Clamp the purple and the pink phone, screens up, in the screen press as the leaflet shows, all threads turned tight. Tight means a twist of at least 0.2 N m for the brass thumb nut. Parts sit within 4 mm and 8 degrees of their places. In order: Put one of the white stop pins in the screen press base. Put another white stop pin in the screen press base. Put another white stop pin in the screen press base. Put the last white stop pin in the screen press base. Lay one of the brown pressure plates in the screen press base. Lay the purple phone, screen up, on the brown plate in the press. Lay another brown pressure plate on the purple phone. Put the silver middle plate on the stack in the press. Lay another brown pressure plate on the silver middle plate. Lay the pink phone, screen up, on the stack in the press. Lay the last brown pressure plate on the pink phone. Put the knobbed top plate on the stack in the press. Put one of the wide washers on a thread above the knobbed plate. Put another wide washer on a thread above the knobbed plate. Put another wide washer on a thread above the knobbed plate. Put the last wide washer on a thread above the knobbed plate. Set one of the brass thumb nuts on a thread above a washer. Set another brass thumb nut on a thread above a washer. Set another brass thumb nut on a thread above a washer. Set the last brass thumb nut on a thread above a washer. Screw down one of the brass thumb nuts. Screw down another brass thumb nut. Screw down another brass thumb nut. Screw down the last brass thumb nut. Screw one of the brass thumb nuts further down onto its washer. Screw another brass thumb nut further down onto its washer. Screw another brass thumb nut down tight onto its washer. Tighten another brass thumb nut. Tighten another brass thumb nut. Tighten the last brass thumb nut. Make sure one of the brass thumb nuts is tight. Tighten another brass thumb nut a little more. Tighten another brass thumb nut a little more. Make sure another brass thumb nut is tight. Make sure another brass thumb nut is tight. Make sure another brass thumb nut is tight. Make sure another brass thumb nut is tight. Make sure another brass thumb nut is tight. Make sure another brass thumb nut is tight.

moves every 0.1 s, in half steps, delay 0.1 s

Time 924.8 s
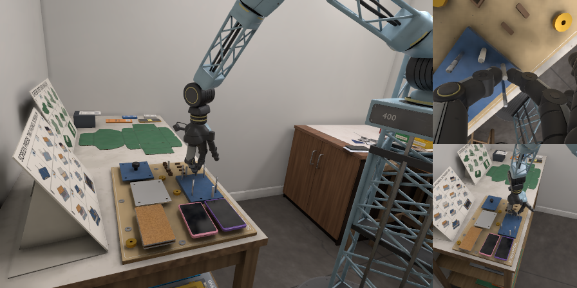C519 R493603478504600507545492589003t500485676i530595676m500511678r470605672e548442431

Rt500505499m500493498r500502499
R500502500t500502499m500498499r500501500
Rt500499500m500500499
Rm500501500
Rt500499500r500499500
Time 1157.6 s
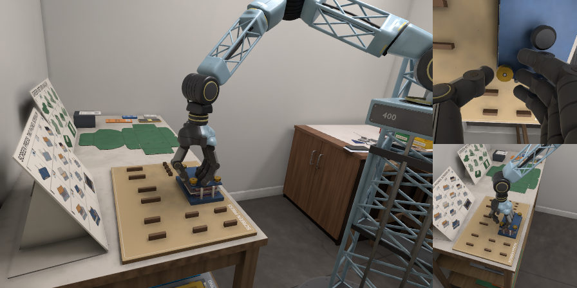C519 R492595440500600500587500549030t500472676i530526678m500526678r470525678e559450497

R500502500500490500500
hold
hold
Rt500502500i500498500m500498500r500497500
Rt500505500i500495500m500495500r500494500
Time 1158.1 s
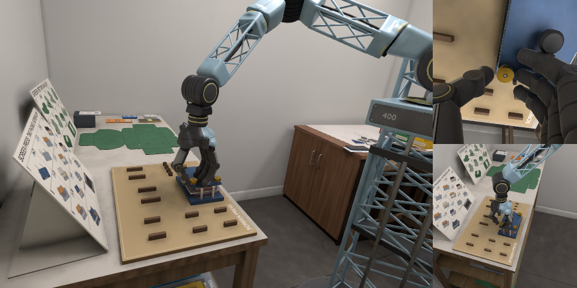C519 R492595440500600500585500552030t500472676i530526678m500526678r470525678e559450497

hold
Rt500505500i500495500m500495500r500494500
Rt500505500i500496500m500499500
Rt500502499i500500499r500499499
Rt500505498i500499499m500498499r500499499
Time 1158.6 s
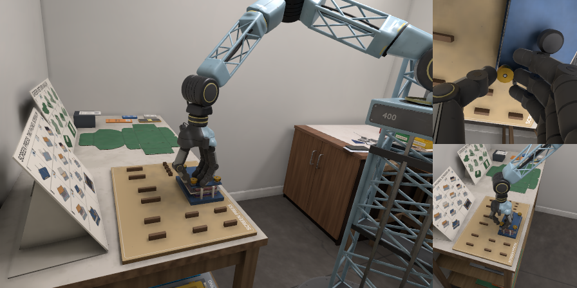C519 R492595440500600500585500552022t500477676i530519678m500522678r470518678e559450497

Rm500496499r500499499
R502500501500506500500t500506498i500498500m500495499r500497500
R502500501500526500500
R502500501500550500500r500498500
R503500500500570500500t500506498i500499500
R500498500500584500500e496478473
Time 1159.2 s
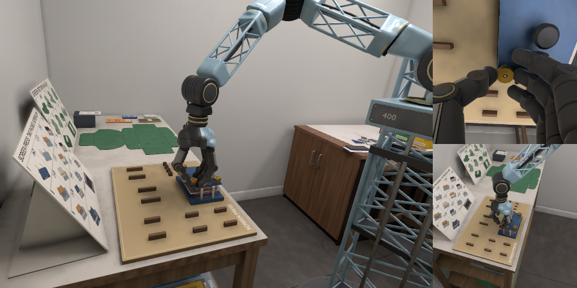C519 R492596440500600500594500535020t500478676i530518677m500522678r470515678e559449495

R500498500500590500500
R502500501500592500500t500507498i500499500m500495499
R503498500500592500500
R501500498500592500500
R501500498500592500500e496478462
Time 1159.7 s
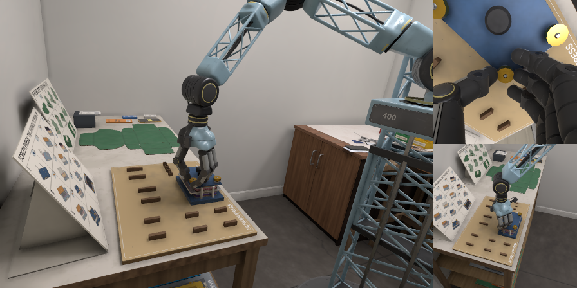C519 R492596440500600500585500448020t500478676i530517677m500522678r470515678e557440483

R501498498500594500500m500495498
R501498498500594500500t500506498
R501500498500596500500
R501500498500598500500m500494498r500499499
R501498498500600500500
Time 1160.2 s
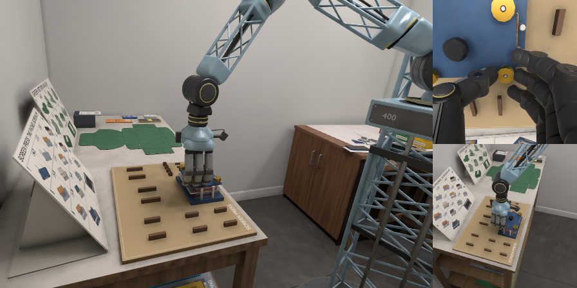C519 R492596440500600500514500401020t500478676i530517677m500522678r470515677e556435471

R501498498500600500500
R500498497500602500500
R498498499500606500500
R498498499500608500500e498488451
R500498497500610500500
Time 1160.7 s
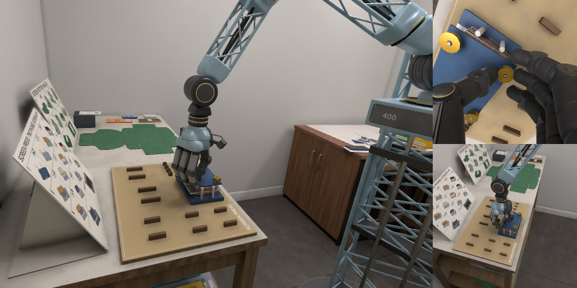C519 R492596440500600500433500425020t500478676i530517677m500522678r470514677e555431459

R498498499500612500500
R498498499500614500500
R498498499500616500500
R498498499500616500500
R498498499500614500500
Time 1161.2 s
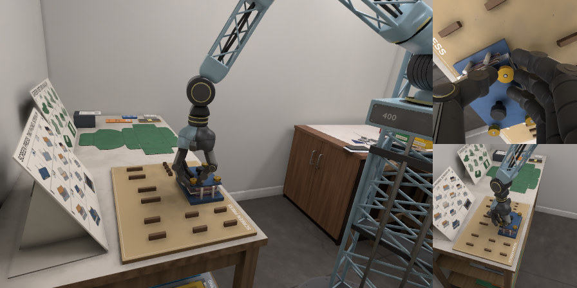C519 R492596440500600499405500532020t500478676i530517677m500522678r470514677e555429441

R500498500500614500500
R499498502500616500500
R499498502502614501500
R500498500503612500500e502506442
R500498500500610500500
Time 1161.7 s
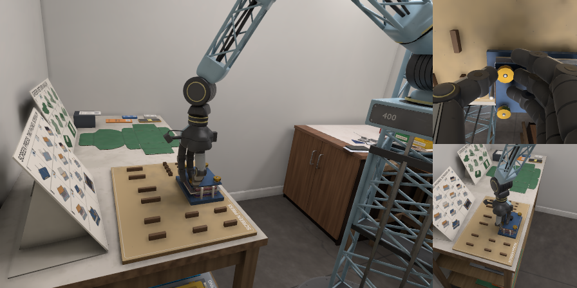C519 R492596440500600500482500598020t500478676i530517677m500522678r470514677e555430425

R499498502500610500500
R502498501500608500500
R502500501500606500500
R502500501500604500500
R502500501501602498500
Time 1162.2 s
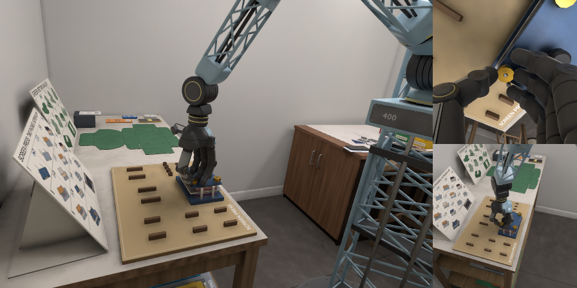C519 R492596440500600499574501567020t500478676i530517677m500522678r470514677e556434411

R503500500501600498500
R503500500500598500500
R502498501500598500500
R503498500500590500500
R501500498500572500500
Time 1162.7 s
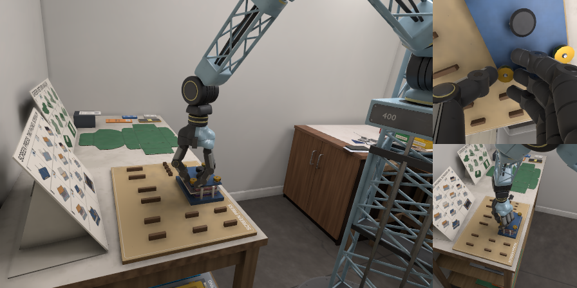C519 R492595440500600500598500481020t500478676i530517677m500522678r470514677e557440397

R501500498500550500500
R501500498501524498500
hold
hold
R503498500t500505499m500495499
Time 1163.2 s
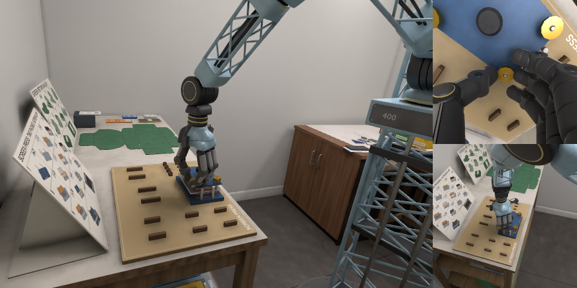C519 R492596440500600500588500452020t500478676i530517677m500522678r470514677e557442393

R501496498t500502499m500498499
R501494498t500499500m500501500
R501494498500496500500i500501500r500501500
R502490501500476500500i500502500m500501500r500502500
R502484501500452500500t500499500m500502500
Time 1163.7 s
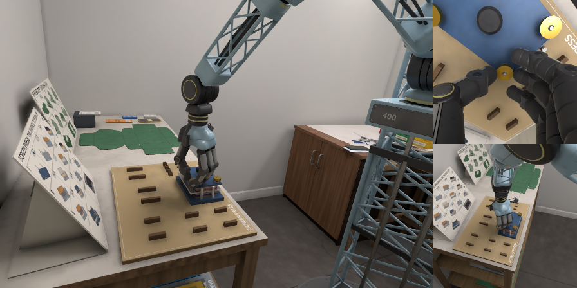C519 R492594440500600500591500458023t500476676i530517677m500523678r470515677e558441394

R500484503500428500500t500497500i500504500m500503500r500504500
R500488500500410500500t500496500i500507501m500504500r500508501
R498492499500402500500m500502500r500508501
R500496500500402500500r500507501
R500498500500402500500
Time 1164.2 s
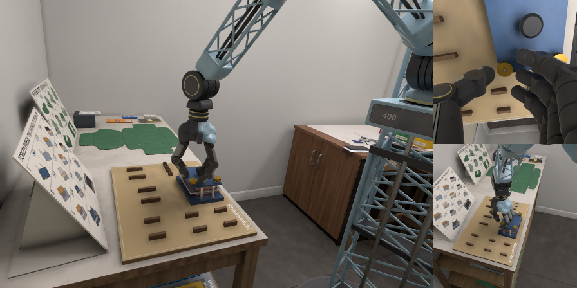C519 R492591440500600500596500528029t500473676i530524678m500526678r470522677e558434402

R500500500500400500500i500501500
R500500500500398500500i500501500
R500500500500396500500
R500498500500394500500
R500498500500392500500
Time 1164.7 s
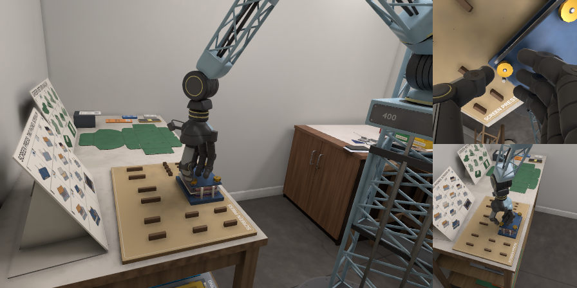C519 R492592440500600500533500595030t500473676i530525678m500526678r470525678e557429416

R502500501498390499500e497488568
R500500500498388499500
R499498502500388500500
R501498498500388500500
R501500498500388500500
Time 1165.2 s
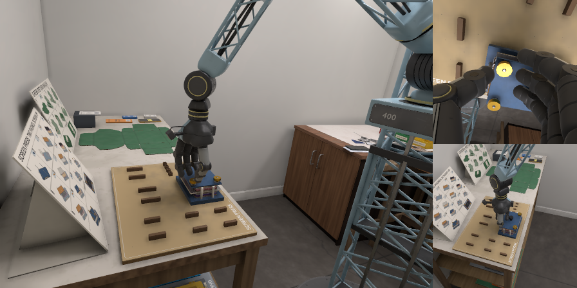C519 R492591440500600500427500569030t500473676i530525678m500526678r470525678e557426435

R502500501500388500500
R500500503500388500500e501502567
R500500500500388500500
R500500500500388500500
R500500500498388499500
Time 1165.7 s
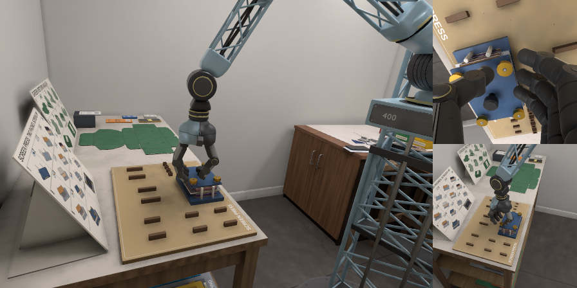C519 R492591440499600500405499470030t500473676i530525678m500526678r470525678e557426451

R500500500500390497500
R500500500500392500500
R501500498500392500500
R502500501500396500500
R500500503500398500500e503520561
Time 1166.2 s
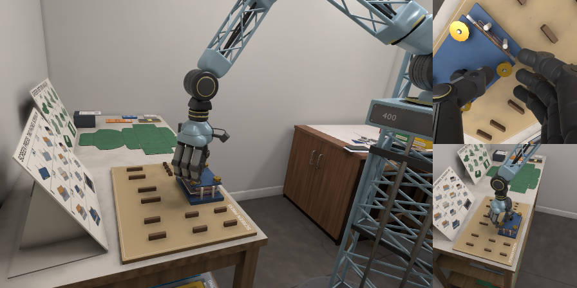C519 R492591440500600500475500403030t500473676i530525678m500526678r470525678e557430466

R500500500500400500500
R500500500500402500500
R500502500500404500500
R500500500500406500500
R501500498500406500500
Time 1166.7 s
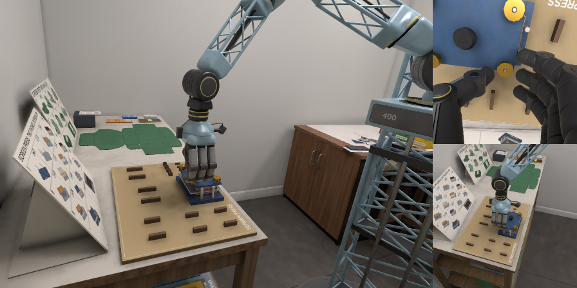C519 R492591440500600500555500416030t500473676i530525678m500526678r470525678e558434477

R501500498500406500500e505528549
R500502500500406500500
R499506502500408500500
R500512500500410500500
R501516498500414500500
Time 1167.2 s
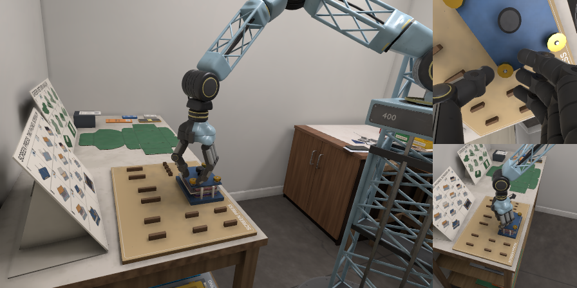C519 R492593440500600500600500496030t500473676i530525678m500526678r470525678e559443490

R500516500500428500500e500534531
R500514500500446500500
R501508498500472500500
hold
R501500498
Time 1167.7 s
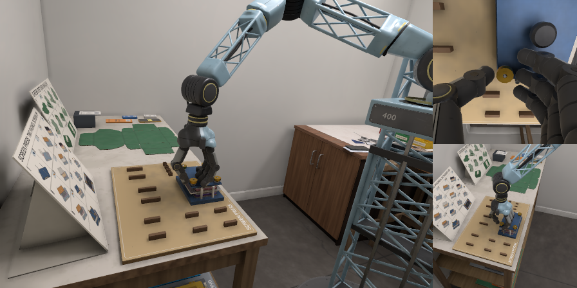C519 R492595440500600500593500537030t500473676i530525678m500526678r470525678e559449495

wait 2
Rt500501500i500499500m500499500
Rt500505500i500496500m500495500r500497500
Ri500495500r500496500
Rt500505500i500495500m500495500
Rt500505500i500495500m500495500r500496500
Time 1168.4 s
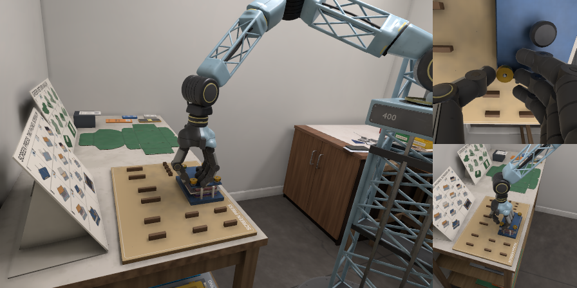C519 R492596440500600500593500536024t500476676i530523678m500523678r470523678e559449495

Rt500500499m500499500r500496501
Rt500502499i500500499m500498499r500501500
Rt500505498i500500499m500497498r500500499
Rt500508497i500499499m500496498r500499499
R500500500500516500500
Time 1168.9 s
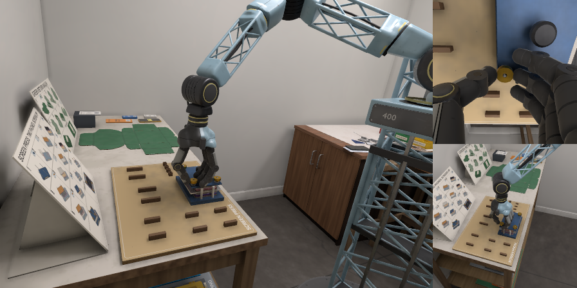C519 R492596440500600500593500536021t500477676i530519677m500521678r470520677e559449495

R502498501500540500500t500507498m500496499
R502498501500562500500
R503498500500580500500m500495499e496478473
R503500500500590500500
R503498500500592500500
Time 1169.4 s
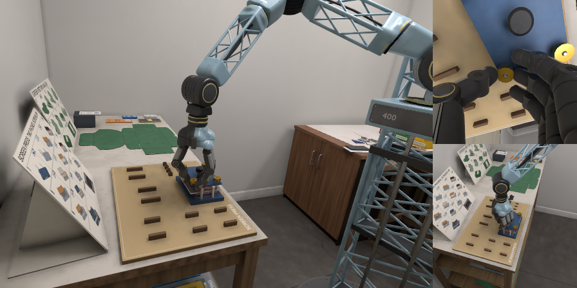C519 R492596440500600500599500486020t500478676i530518677m500522678r470519677e558445490

R501498498500594500500
R501498498500594500500
R501498498500594500500
R501498498500594500500i500499500m500494498e497480461
R501498498500596500500
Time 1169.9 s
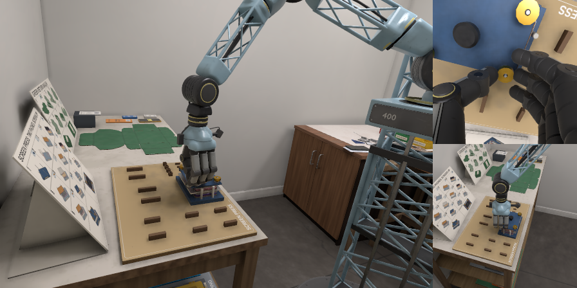C519 R492596440500600500545500411020t500478676i530517677m500522678r470519677e557437477

R501500498500598500500
R501498498500600500500
R501498498500602500500
R501498498500604500500
R500498497500606500500
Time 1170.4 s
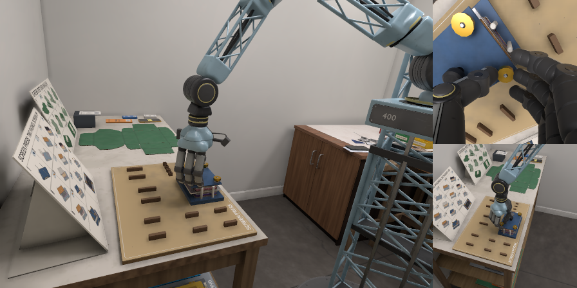C519 R492596440500600500454500411020t500478676i530517677m500522678r470519677e556432463

R500498497500608500500
R498498499500610500500
R498498499500612500500
R498498499500612500500
R498498499500612500500e499494449
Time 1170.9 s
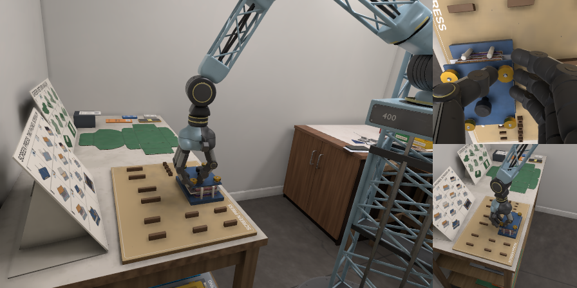C519 R492596440500600500401500483020t500478676i530517677m500522678r470519677e555429451

R498498499500612500500
R500498500500612500500
R498498499500612500500
R500498500502612501500
R499498502502612501500
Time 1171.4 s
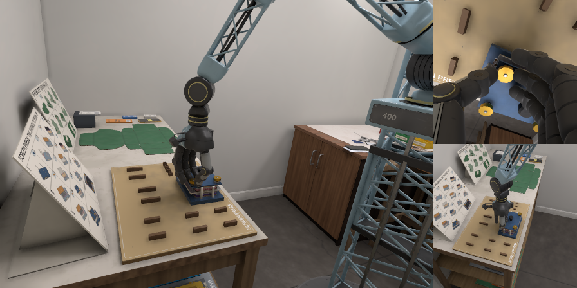C519 R492596440500600499437501577020t500478676i530517677m500522678r470519677e555429436

R500498500500612500500
R500498500500612500500
R499498502500610500500
R500498500501608498500e503514444
R502498501501606498500
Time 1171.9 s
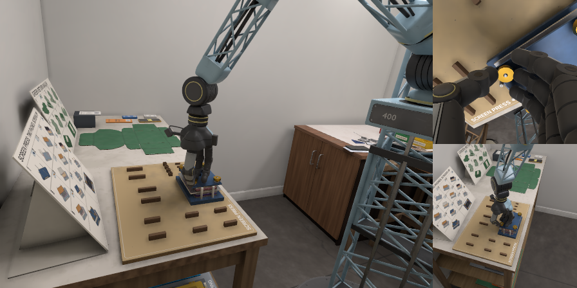C519 R492595440500600500544500590020t500479676i530517677m500522678r470519677e555432417

R502500501500604500500
R502500501500602500500
R502500501500598500500m500493498
R503500500501596498500
R503498500501596498500
